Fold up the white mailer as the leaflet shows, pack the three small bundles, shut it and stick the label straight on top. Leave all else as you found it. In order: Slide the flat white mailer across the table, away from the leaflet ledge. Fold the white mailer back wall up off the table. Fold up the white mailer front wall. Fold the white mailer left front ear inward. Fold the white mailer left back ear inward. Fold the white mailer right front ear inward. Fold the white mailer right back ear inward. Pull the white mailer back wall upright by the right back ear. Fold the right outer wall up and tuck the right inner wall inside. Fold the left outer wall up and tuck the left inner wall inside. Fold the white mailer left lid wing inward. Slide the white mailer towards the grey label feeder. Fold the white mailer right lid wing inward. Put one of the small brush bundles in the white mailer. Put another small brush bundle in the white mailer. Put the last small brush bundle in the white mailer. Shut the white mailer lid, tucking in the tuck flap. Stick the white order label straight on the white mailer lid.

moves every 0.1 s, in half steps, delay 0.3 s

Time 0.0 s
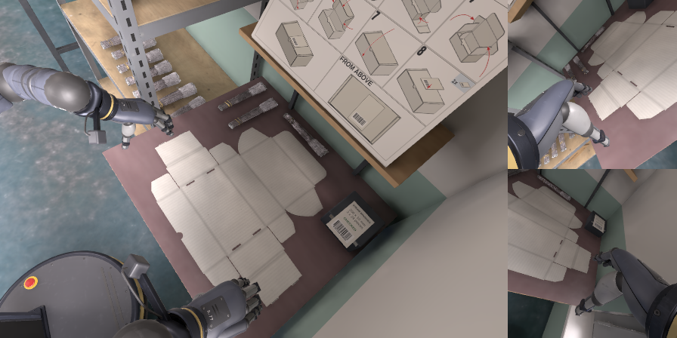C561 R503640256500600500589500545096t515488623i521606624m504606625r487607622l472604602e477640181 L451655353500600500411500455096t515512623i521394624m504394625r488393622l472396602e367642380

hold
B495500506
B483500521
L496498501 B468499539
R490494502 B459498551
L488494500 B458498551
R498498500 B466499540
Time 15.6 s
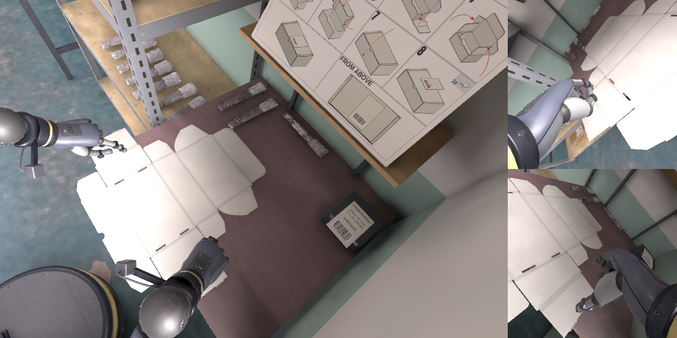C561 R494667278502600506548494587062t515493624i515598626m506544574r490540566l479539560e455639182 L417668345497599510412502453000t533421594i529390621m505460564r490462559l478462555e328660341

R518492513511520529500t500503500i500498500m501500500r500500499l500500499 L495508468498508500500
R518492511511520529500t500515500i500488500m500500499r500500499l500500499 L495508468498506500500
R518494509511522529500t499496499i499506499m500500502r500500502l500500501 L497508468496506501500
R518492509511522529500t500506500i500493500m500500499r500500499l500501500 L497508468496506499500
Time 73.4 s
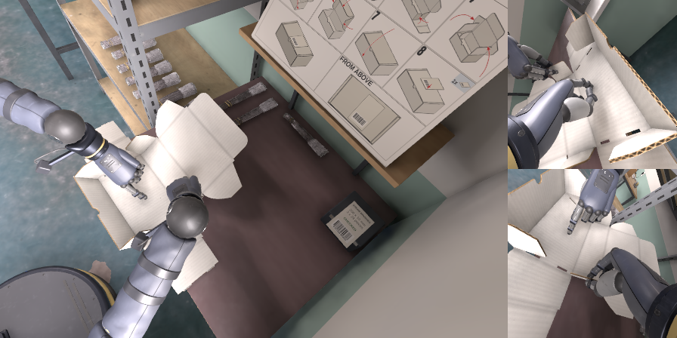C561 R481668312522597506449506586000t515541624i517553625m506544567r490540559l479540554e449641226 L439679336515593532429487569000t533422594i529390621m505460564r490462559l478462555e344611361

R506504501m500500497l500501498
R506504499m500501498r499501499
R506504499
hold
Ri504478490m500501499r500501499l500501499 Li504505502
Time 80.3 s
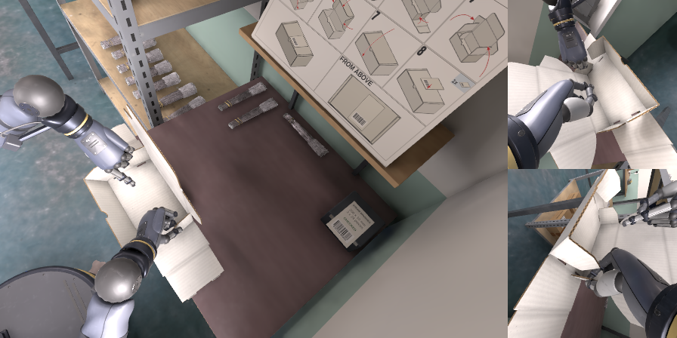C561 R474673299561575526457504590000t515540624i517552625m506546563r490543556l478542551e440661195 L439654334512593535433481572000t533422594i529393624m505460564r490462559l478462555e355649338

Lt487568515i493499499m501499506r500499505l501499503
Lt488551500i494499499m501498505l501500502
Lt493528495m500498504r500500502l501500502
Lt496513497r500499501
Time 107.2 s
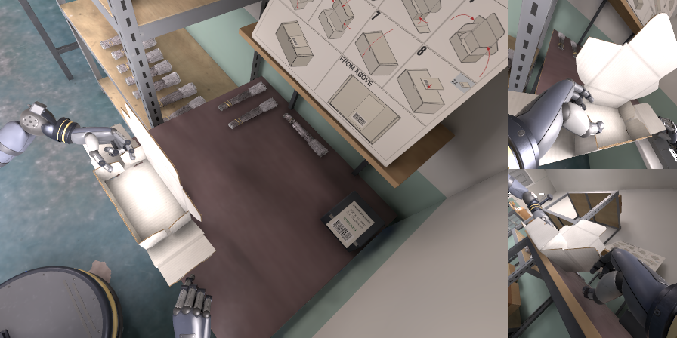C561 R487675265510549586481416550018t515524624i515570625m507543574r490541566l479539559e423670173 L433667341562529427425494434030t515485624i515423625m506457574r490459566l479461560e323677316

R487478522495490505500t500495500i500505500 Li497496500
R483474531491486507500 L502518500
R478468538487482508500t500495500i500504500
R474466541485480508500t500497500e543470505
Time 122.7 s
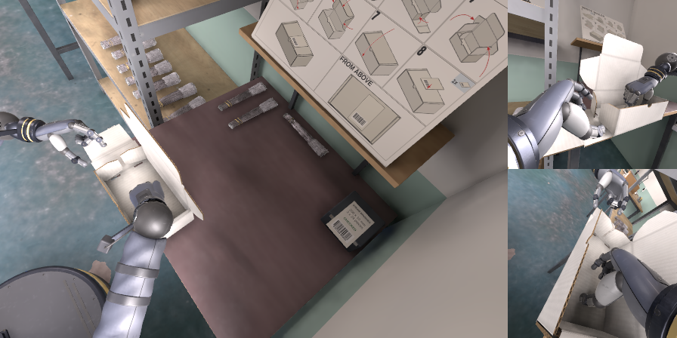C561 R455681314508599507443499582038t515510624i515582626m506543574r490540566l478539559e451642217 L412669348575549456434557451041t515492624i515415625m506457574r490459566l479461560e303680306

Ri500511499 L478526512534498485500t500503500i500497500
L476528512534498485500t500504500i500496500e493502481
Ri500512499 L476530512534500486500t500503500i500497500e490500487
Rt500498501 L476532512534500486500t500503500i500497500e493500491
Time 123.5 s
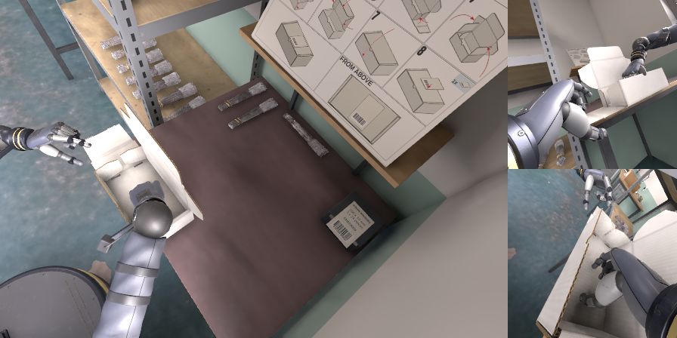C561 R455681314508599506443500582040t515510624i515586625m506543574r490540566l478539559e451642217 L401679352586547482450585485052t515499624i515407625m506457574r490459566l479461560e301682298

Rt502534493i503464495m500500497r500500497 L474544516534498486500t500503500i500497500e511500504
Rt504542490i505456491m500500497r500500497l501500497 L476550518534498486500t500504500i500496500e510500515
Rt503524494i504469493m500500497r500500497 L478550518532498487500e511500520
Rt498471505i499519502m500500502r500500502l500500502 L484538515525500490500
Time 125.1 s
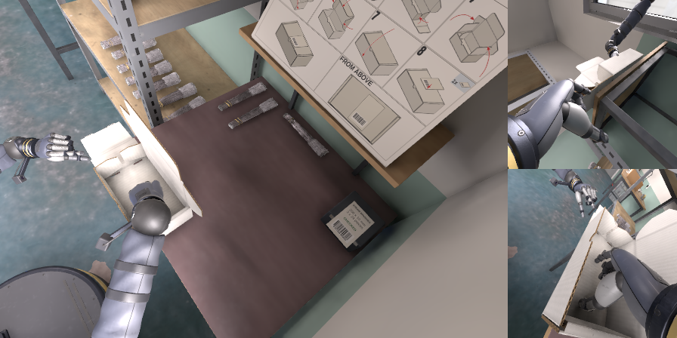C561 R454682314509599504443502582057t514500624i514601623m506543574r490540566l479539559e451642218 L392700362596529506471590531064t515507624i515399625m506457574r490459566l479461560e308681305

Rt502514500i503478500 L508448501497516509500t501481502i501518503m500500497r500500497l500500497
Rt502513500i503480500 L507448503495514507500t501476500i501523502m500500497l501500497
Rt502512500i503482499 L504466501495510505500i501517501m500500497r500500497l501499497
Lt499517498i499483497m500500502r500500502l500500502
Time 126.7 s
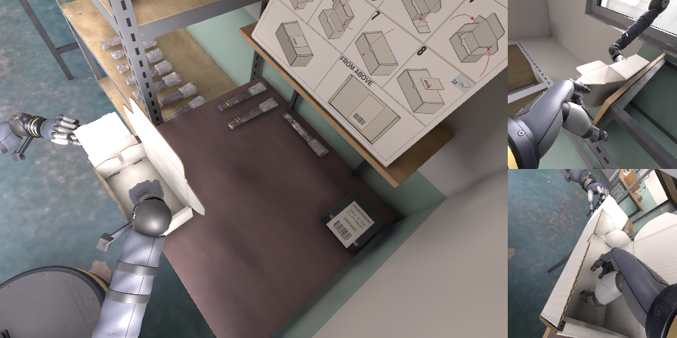C561 R454681315509599506443500582030t516515625i515577625m506543574r490540566l479539559e451642218 L398687366593535491469590531062t515504625i515396624m506457574r490460566l479461560e310678315

Rt499492500i501508500
Rt499492500i501509500
Rt499492500i501510500
Rt499491500i501511500 Li501500499
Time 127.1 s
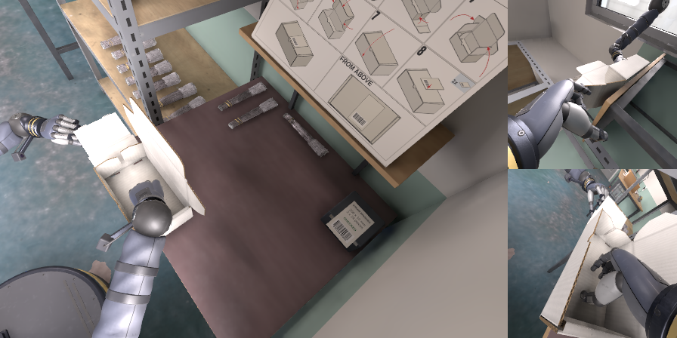C561 R454681314508599506443499582033t515513624i515578626m506543574r490540566l479539559e451642217 L398687366593535491469590532059t515504625i515402625m506457574r490460566l479461560e310678315

Rt499491500i501512501
Ri501513501 Li501499499
L503504504
Rt501502500i501513500 Li500498500
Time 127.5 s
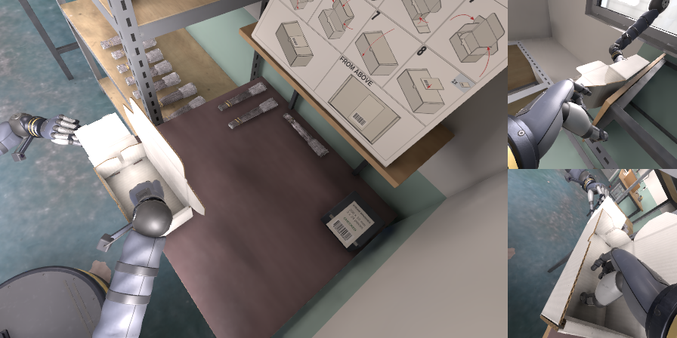C561 R455681314508599506443500582037t515509624i516579625m506543574r490540566l479539559e451642217 L398687366593535491469590532059t515504625i515404625m506457574r490460566l479461560e310678315

Rt501504500i501513499 Li500499500
Rt501505500 L506486501498506502500t500498501i500505501
Rt501506500i500513499 L515460496497514507500t500489501i500515501m500500498r500500498l500500499e492488526
Rt501506500i500512499 L523446492496520511500t501478501i501523500m500500497r500500497l500500497
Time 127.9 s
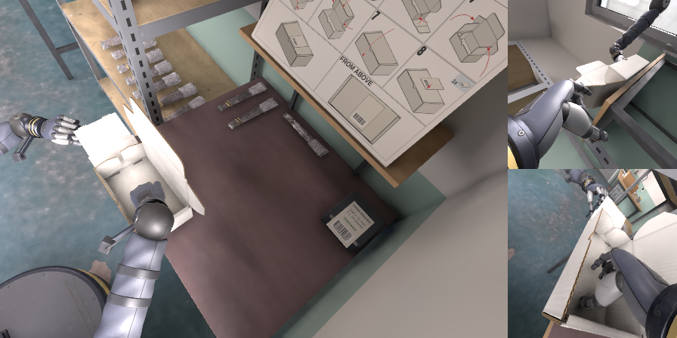C561 R455681314508599507443499582043t514504624i516582626m506543574r490540566l479539559e451643217 L398687366593535491469590532059t515504625i515403625m506457574r490460566l479461560e310678316

Rt501507500i500511500 L525446492496520513500t501466498i502532496m500500497l501500497
L528452487496518515500t502469495i502525495m500500497r500500497
Rt502507500i500511500 L532462485495514517500t499509499i498483501m500500503r500500502l500500502
L534466483495514519500t499522500i497467502m500500502l500500502
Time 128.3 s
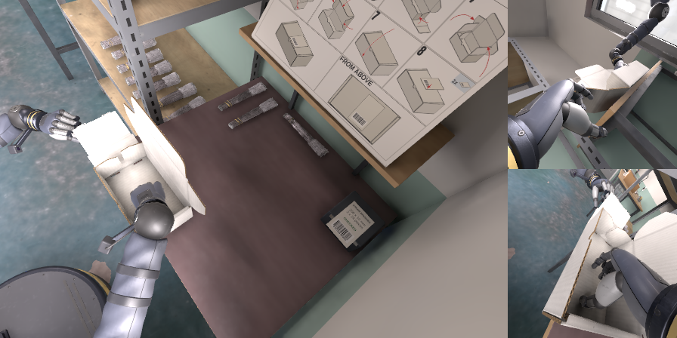C561 R455681313508599506443499582043t514506624i516585625m506543574r490540566l479539559e451642217 L401679364590539482468589533040t515493626i516419626m506457573r490460565l479461558e309675320

Rt502506501 L534468483497514521500t499517501i497470500m500500502
L536468482499512520500t500502499i498488498m500499501l500500501
Ri499508500 L537472480499512520500t500498500i499491498l500500501
Ri500504500 L541474477499514522500i501505501
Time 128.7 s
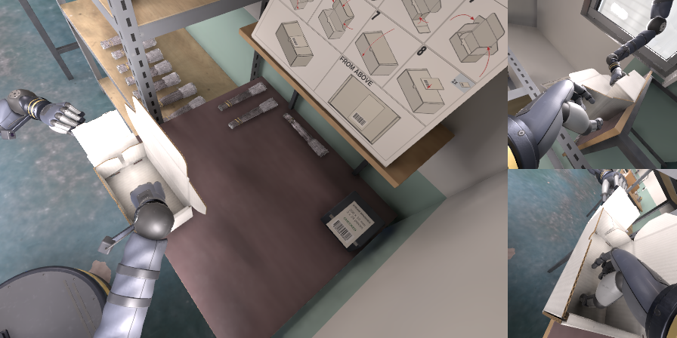C561 R455681313508599507443499582040t515509624i515585625m506543574r490540566l479539559e451642217 L406670360582549470462586535030t515484625i515420626m506457573r491460565l479461558e310672327

Ri500502500 L545478475499514522500t500499500i501508501
Rt502506500i500501500 L547480476499514522500t500498500
Ri500500499 L547484476499516522500t500498500i500506500
Ri500499500 L549494478499520522500i500505500
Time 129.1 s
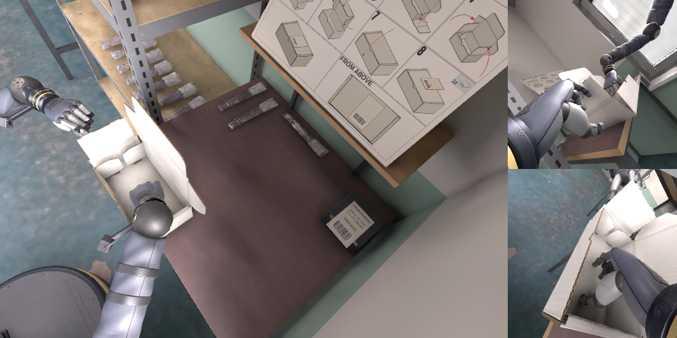C561 R455681314509599506443500582043t515508625i515591626m506543574r490540566l479539559e451642217 L413663354570561462452579539040t515487624i514408624m506456574r491460566l479461559e314668334

Rt502507500i500498500 L553510479497524523500t500496500i500506500
Ri501497500 L549522478504520524500t501482497i502518498m500500497r499500498l500500498
Rt502508499i501496500 L540530473516510526500t502470493i503528493r500500497l501500497
Ri501496500 L527532478526502526500t501481496i502519496m500500497r500500497
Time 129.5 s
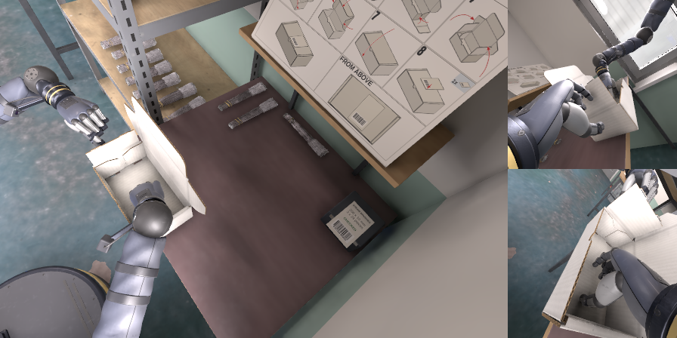C561 R455681314509599505443501582044t514508624i514590625m506543574r490540566l479539559e451642217 L422660348553571454445570546032t515486624i515420625m506456574r491460566l479461559e325661340

Rt502507500i501495501 L516528487530498526500t499510502i498491502m500500502r500500502l500500502
Rt502505500i502496501 L513528490525500520500t499517504i498481505m500500502r500500502l500500502
L511524494517500516500i497483504m500500502r500500502
R505530495t501502500i502497501 L506516501511500508500t500505501i499492501m500500502r500500501l500500501
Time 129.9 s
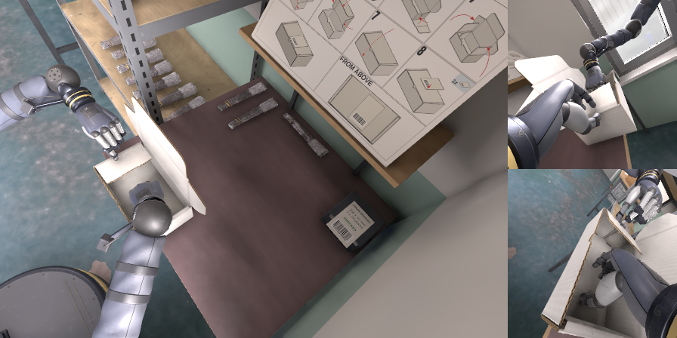C561 R455681314509599506443501582039t515511624i514587624m506543574r490540566l479539559e451642218 L429664344534584458438554557003t516466621i517441621m506456571r490460563l479461557e334655344

R503530495i502496501 L501512504507500505500t500495500
Rt500500501i501495501 L501510504505500503500t501488499i501509499m500500501e495494507
Rt500499501 L503510504505500503500t501487498i502514498m500500498r500500498l500500499
Ri502495501 L503510504507500507500m500500497l500500498
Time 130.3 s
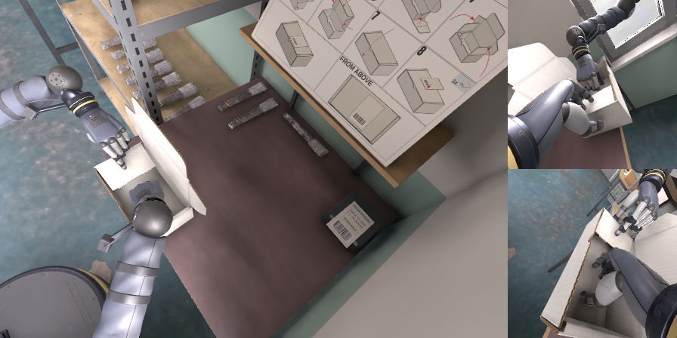C561 R455681314508599506443500582037t516513624i515587625m506543574r490540566l479539559e451642217 L430668342524593471433538564028t515482625i514422626m506456573r490460565l479461559e336653345

Rt501498501 L503512504512500512500i501511498m500500497r500500498
Rt501497500i502495500 L503512504516500514500
Ri502495500 L503512504517500516500r500499499l501499499
Rt501496500 L503512504517500516500t500498500
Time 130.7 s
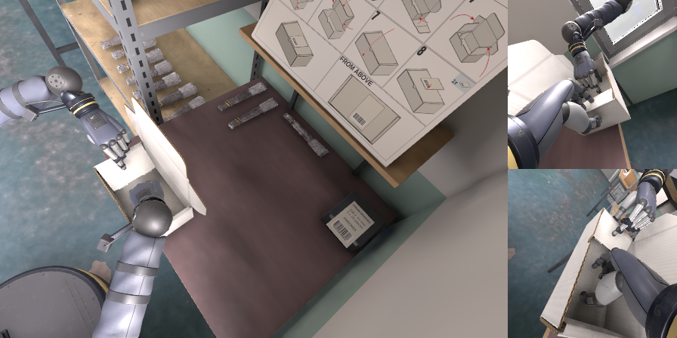C561 R455681314508599506443500582037t516513624i515585626m506543574r490540566l479539559e451642217 L430670343520595476431531566015t516471624i515426626m506456572r490460564l478461558e336651347

L503512504516500514500
Rt500496500 L501510504514500512500
Rt500495501 L501510504512500512500
L503508504510500511500
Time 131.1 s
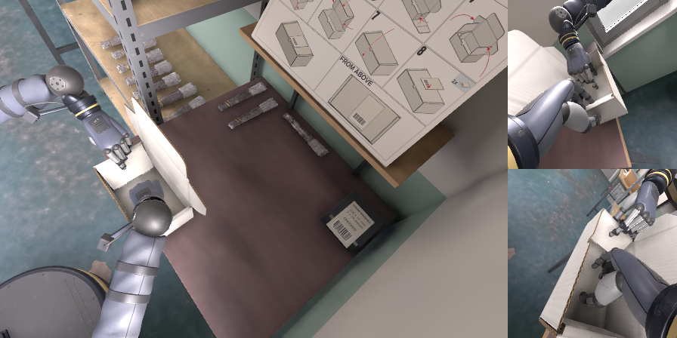C561 R454681315508599506443500582037t516512624i515585625m506543574r490540566l479539559e451642218 L430671343511598487429517568011t516469623i515429625m506456571r490459563l479460557e338649348

Rt500495501i501495501 L503506504507500507500t500498499i501506499
Rt500494500 Li501506499
Lt500497499i501507499r500500499
R502504502500500500500t500494500i502496500 L504504501m500500499l500500499
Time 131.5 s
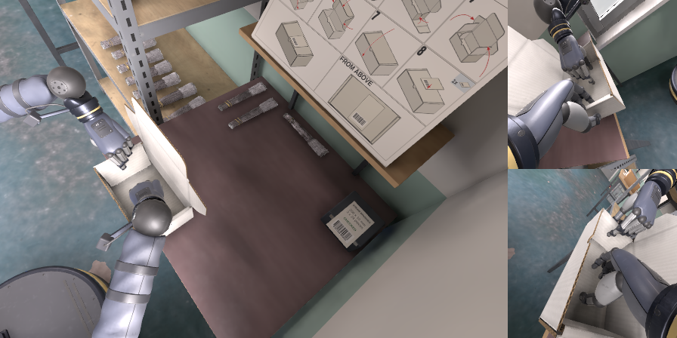C561 R454681315509599506443500582037t516511625i515584625m506543574r490540566l479539559e451642218 L429672344503600497428504569009t516468623i515431625m506456571r490459563l479460557e340646349

Rt500494500
Rt500499500 L500502502t500498500i501506499
R502504498t499502500i500499500 Lt500496499i500506499
Rt499503500i499500500 Lt500494499i500507499
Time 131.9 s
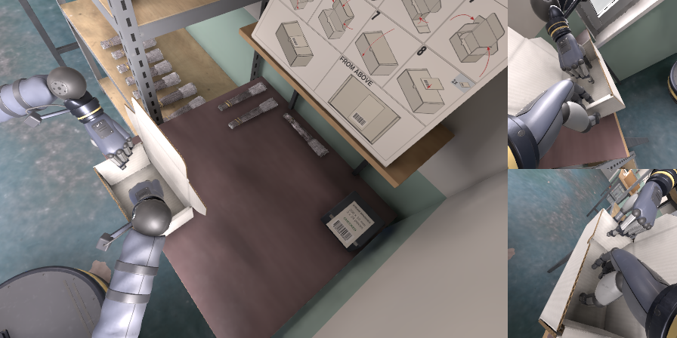C561 R454681315508599507443499582041t516506625i516582626m506543574r490540566l479539559e451642218 L430672344502600497428503569005t516466622i516434624m506456570r491459562l479460556e340646349

Ri499500500 Lt501493498i501509498r499500499
R503516493496500501500i499501500 L500504500t501492498i502511497m500500499l500500499
R502530489492498499500t499502500 L500506498t501491498i502512497
R502532488492498499500i500501500 Lt501490497i501513496
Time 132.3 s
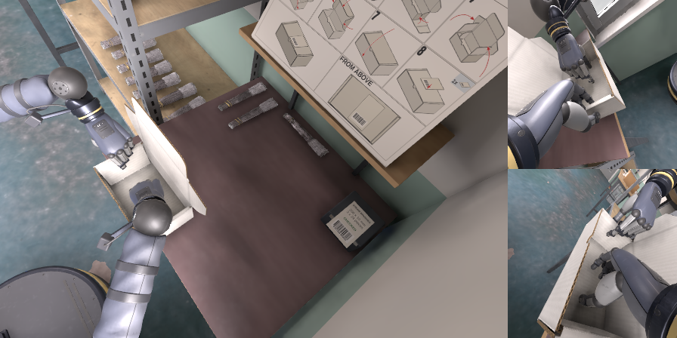C561 R454681315508599507443499582040t515507625i516582626m506543574r490540566l479539559e451642218 L430672344502600497428503569004t516465623i515435625m506457569r490459562l479460556e340646349

Ri501501500 L500508500502500502500t502488496i502515496r500499499
Rt501500500 L502508502503500504500t502487495i502516495m500500499
R503532493 L503506504503500504500t503486495i503517495l500500499
Rt502499500 L502506502503500504500t503485494i503518494r500500499
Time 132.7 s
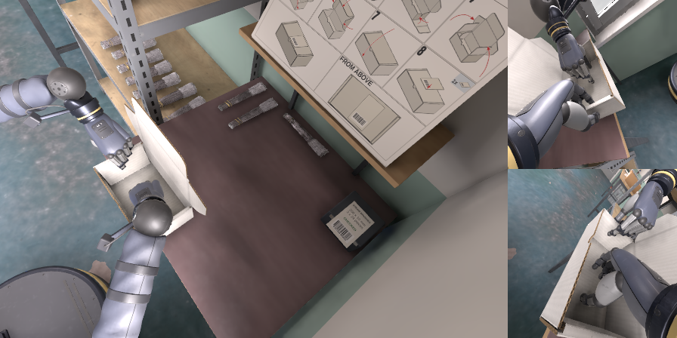C561 R454681314508600506442500582039t514510624i514585625m506543574r490540566l479539559e451642218 L429672344502600498428503569003t515464623i515435624m506457569r490459561l478460555e340646349

Ri502499501
Ri503499501 Lt503483493i503520493m500499499
hold
Rt503498500i503499501 Lt503481492i503522492r500499499l501499499
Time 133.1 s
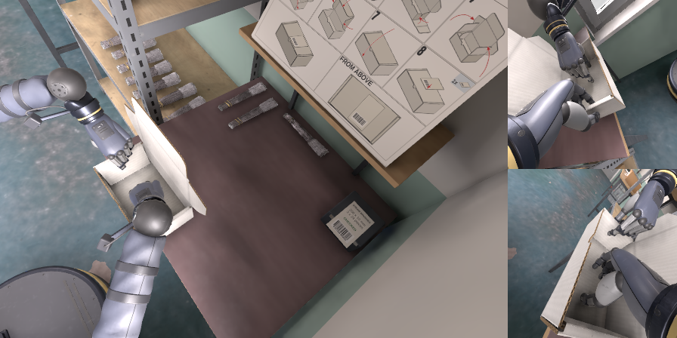C561 R454681314508600506442500582039t514510624i514585625m506543574r490540566l479539559e451642218 L430672344501600500428500569003t515464623i516436625m506456568r490459560l478460554e341646349

L499506504491500493500
L497506507481500485500t503479491i503524491m500500499
L497504507477500481500t504478491r500500499l500500499
L497504505475500482500i503526490m500500499
L499502504475500480500t504477490i503528488m500500499r500500499
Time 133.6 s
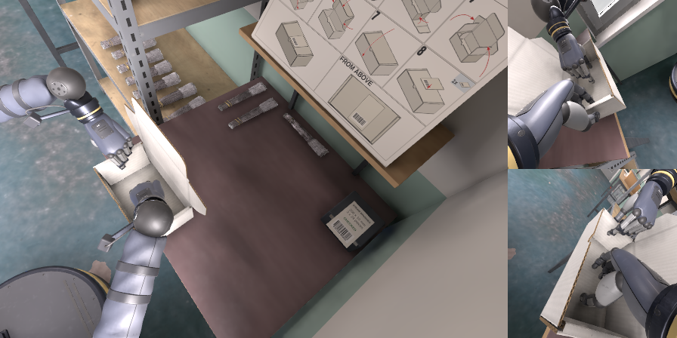C561 R455681314508599506442500582039t515510624i515585625m506543574r490540566l479539559e451642218 L429672344505600496428506569002t516463622i517436625m506456567r490458559l479459554e340647349

L498502502475500480500t504477490i501529487
Rt502498501 L498504502475500482500t503475489i499530486m500500499r500499499
L501502506477500481500t506474488i505530486l500500499
L503502506477500481500
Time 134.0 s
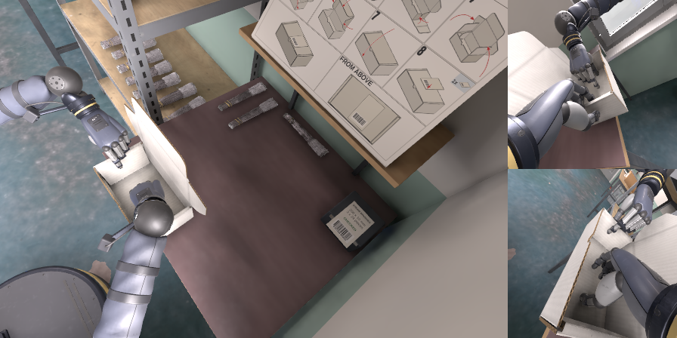C561 R455681314508600506442500582039t515510624i515584625m506543574r490540566l479539559e451642218 L429672344519596478430529565001t516462622i518436625m507456565r490458558l478459553e335651347

L503502504477500483500t507474487i505533484m500500499r500500499l500499499
L503502504479500483500t507473486
L503502504479500481500t508472486i507534483
L505502503483500484500t508472486i507536482m500499499
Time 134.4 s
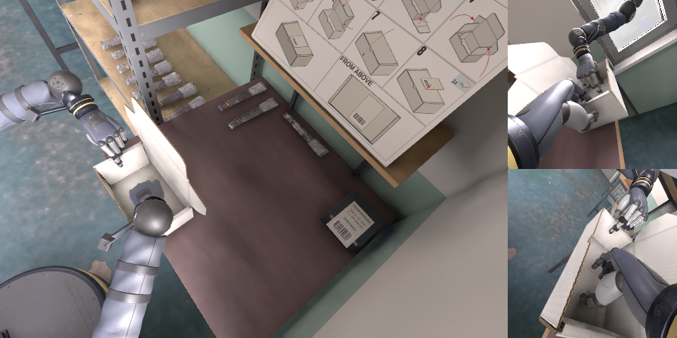C561 R455681314508599506442500582039t515510625i515584625m506543574r490540566l479539559e451642218 L428672344531587463435548559000t514461622i515436625m507456565r490457557l478459552e333656344

Rt503497500 L504500501488498490500
hold
L506498499495500497500
hold
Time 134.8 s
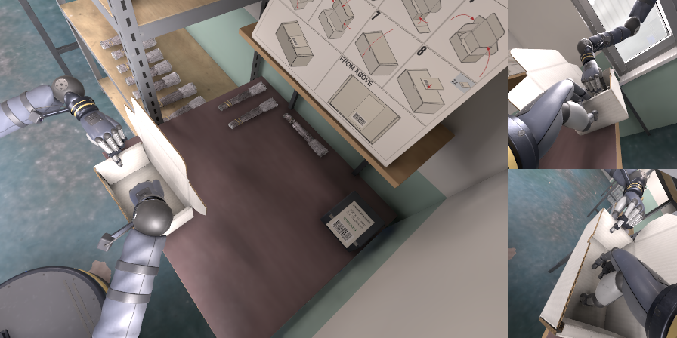C561 R455681314508599506442500582039t515509625i515584625m506543574r490540566l479539559e451642218 L428672345540578452441562552000t514460621i516434626m507455563r490457557l478458551e332659341

hold
L508498499507500507500
Ri503500501 L510498496517500516500
L509498494523498519500
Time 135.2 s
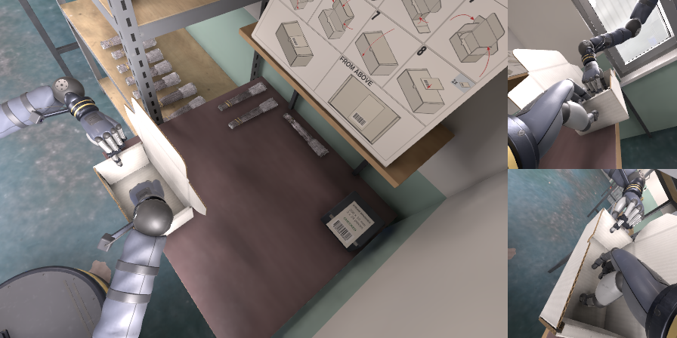C561 R455681314508599506442500582039t515509624i515584625m506543574r490540566l479539559e451642218 L428672345540578452442562552001t515460621i516434626m507455563r490457557l478458551e332659341

Ri503501501 L509500494525498520500
L509502494524500523500
L509506494524500523500
Ri502501501 L509508494526500522500t508470484r500499499l500500499
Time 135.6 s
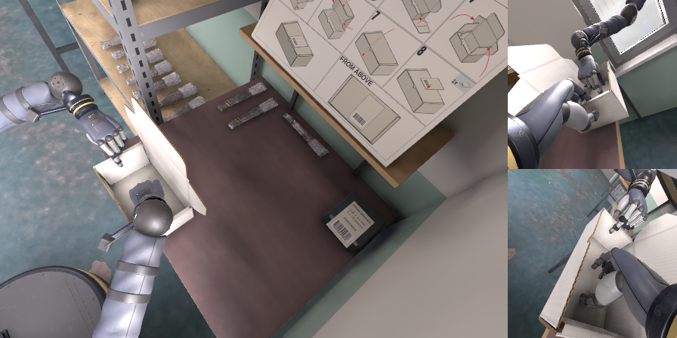C561 R455681314508599506442500582039t515509624i515584625m506543574r490540566l479539559e451642218 L428672344531588464435547560001t515461622i516436625m507455563r490457557l478458551e332656343

Rt503497500 L507510495526500524500
L507512495526500524500t508468483i506532484
L508514497528500524500
L506516497528500524500t508466482i505529486
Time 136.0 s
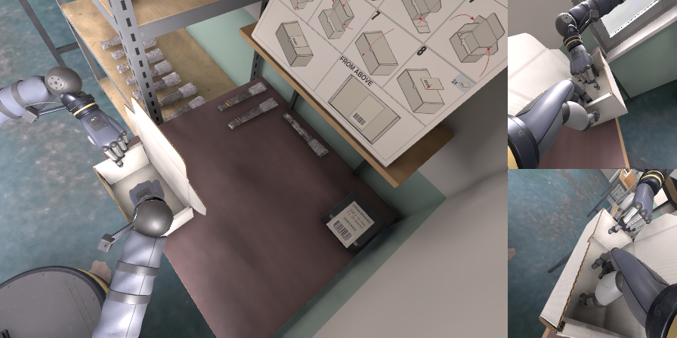C561 R455681314508599506442500582039t515509624i515584626m506543574r490540566l479539559e451642218 L429672344516597482429524567002t515463623i516438624m507455563r490457556l478458551e335652347

Rt501498499 L506518497526498526500
Ri503500500 L506518499526498526500t508464481i505527487
L502520500524500525500
Rt500499500 L499518504510500511500t508463481i504525488
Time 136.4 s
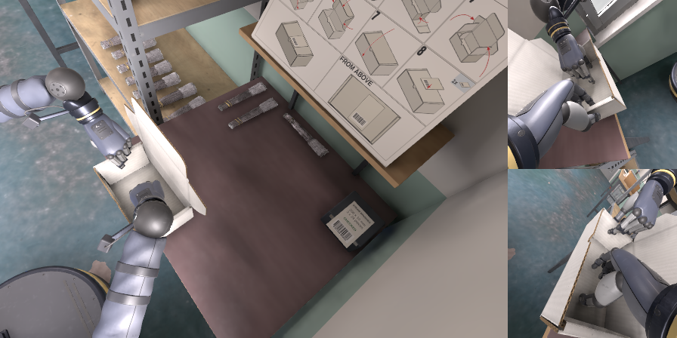C561 R455681314508599506442499582041t516508624i515585626m506543574r490540566l479539559e451642217 L430671343501600501428500569003t516466624i516441623m507455563r490457556l478458551e340646349

L495516507493498497500
Ri503498500 L493514509487498492500i504523490
Rt500500501 L493512509484498490500t508460478
L495510509482498489500
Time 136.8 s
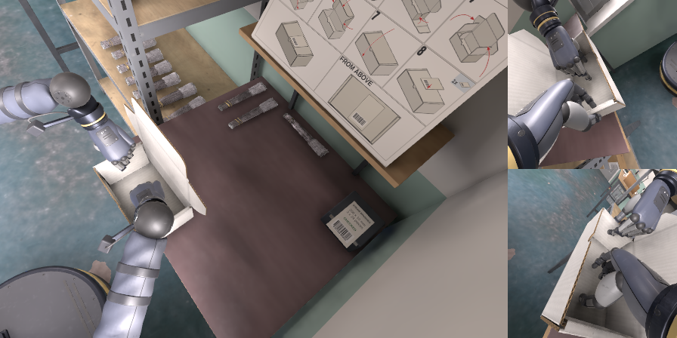C561 R455681314508599506443499582041t517508623i515586625m506543574r490540566l479539559e451642217 L430671343493599511428487569005t516468624i517442622m507455563r490457556l478458551e345643349

Rt500501501 L497508509482498489500t509462479i505525488
Ri502498501 L497508509482500489500
Rt500502500 L497506509482500487500
Rt501502500 L497506507481498485500t509465481i506528487
